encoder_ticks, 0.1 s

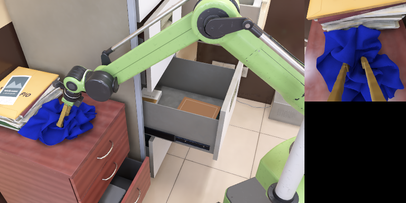R joints -53 53 127 -1 63 1, 636 781 249, 27 35 -89, 79 -62 0, 38. Torso joints 46. Camera -339 740 1112, 71 -26 -66, -37 -93 -3
1446,2654,3498,2038,2764,2059,38,46

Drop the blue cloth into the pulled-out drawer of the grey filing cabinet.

1446,2655,3497,2038,2764,2059,28,46
